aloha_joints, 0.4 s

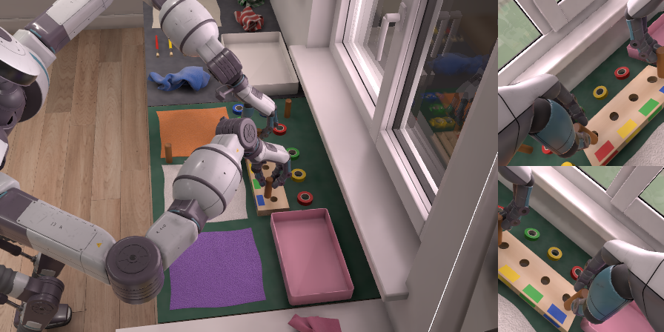R joints 120 33 -79 97 59 -73 50, 847 -13 119, -1 0 -100, 96 28 -1, 11, tips 22 41 153, 30 74 154, 5 71 155. L joints -20 137 45 104 77 -41 59, 830 201 118, -1 -1 -100, -99 15 1, 12, tips 22 -41 153, 30 -73 154, 6 -74 155. Torso joints 284. Base. Camera 675 -1175 1287, 7 72 -69, 100 -6 4
[-0.346, 2.396, 0.790, 1.815, 1.347, -0.719, 1.035, 0.10, 0.022, -0.041, 0.153, 0.030, -0.073, 0.154, 0.006, -0.074, 0.155, 2.091, 0.576, -1.382, 1.698, 1.028, -1.276, 0.866, 0.10, 0.022, 0.041, 0.153, 0.030, 0.074, 0.154, 0.005, 0.071, 0.155, 0.284, 0.000, 0.000, 0.000]

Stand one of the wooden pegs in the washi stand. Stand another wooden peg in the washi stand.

[-0.413, 2.389, 0.847, 1.777, 1.317, -0.732, 1.021, 0.00, 0.022, -0.051, 0.150, 0.029, -0.068, 0.152, 0.006, -0.067, 0.152, 2.080, 0.542, -1.389, 1.642, 1.006, -1.247, 0.854, 0.00, 0.022, 0.054, 0.149, 0.029, 0.066, 0.152, 0.006, 0.066, 0.152, 0.284, 0.000, 0.000, 0.000]
